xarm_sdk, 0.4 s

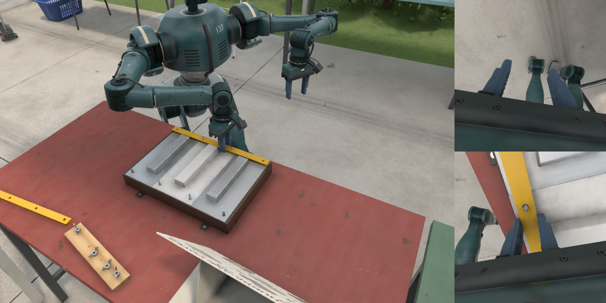R 441 -97 70, 0 0 -100, 51 -86 0, 24. L 387 235 144, 1 0 -100, -4 -100 0, 57. Base. Camera 1261 -474 842, -68 32 -66, 46 89 -5
right.set_servo_cartesian([441.3, -97.1, 69.8, -180.0, -0.2, 30.6])
right.set_gripper_position(183)
left.set_servo_cartesian([386.5, 234.8, 143.9, 179.9, -0.5, -2.1])
left.set_gripper_position(442)
base.move(0.0, 0.0, 0.0)

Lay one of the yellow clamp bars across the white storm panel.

right.set_servo_cartesian([440.2, -97.7, 67.1, -179.9, 0.0, 30.6])
right.set_gripper_position(275)
left.set_servo_cartesian([386.4, 234.8, 143.9, 179.9, -0.5, -2.1])
base.move(0.1, 0.0, 0.0)
